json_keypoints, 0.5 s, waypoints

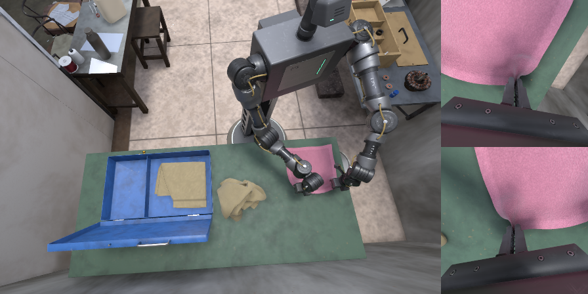R 558 -67 47, 4 -1 -100, 22 98 0, 4. L 604 129 44, 4 -1 -100, 23 97 0, 4. Base. Camera 594 -524 1333, -32 9 -94, 35 94 -3
{"right": {"points": [553.6, -66.2, 166.8, 555.5, -79.0, 46.9, 560.8, -55.5, 46.9]}, "left": {"points": [599.3, 129.3, 164.1, 606.5, 140.4, 44.3, 601.1, 117.0, 44.2]}, "base": [0.0, 0.0, 0.000]}

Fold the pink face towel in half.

{"right": {"points": [502.4, -52.2, 207.8, 514.5, -66.7, 88.7, 519.6, -44.4, 88.7]}, "left": {"points": [549.2, 144.5, 207.8, 566.0, 150.6, 88.7, 561.5, 131.1, 88.8]}}
